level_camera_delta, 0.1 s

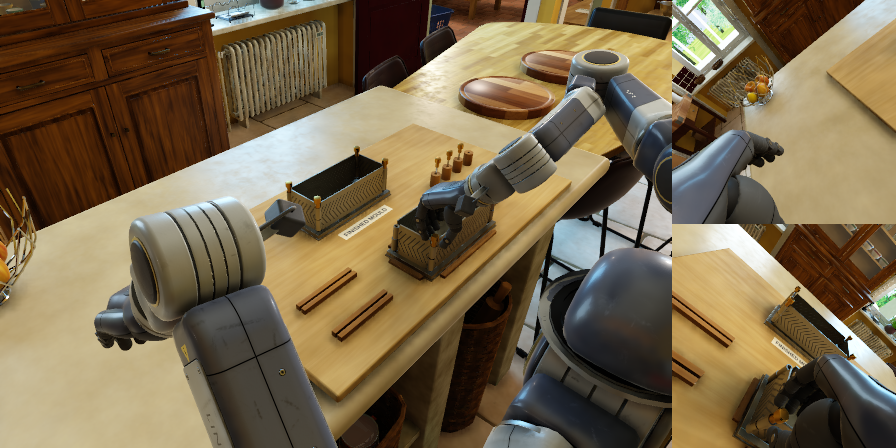R 178 560 711, -1 100 7, -72 -6 70, 21, tips 15 29 125, 21 65 125, 4 65 126, -13 65 121, -27 67 109. L -165 408 325, 0 100 0, 75 0 -66, 96, tips 15 12 123, 21 -106 124, 4 -106 125, -13 -107 122, -28 -104 102. Base. Camera 677, -1 60 80, 100 1 0

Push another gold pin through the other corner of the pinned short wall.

R500495501500500500502t500497500i500502500m500502500r500503500l500502500 L500500500 B500500500
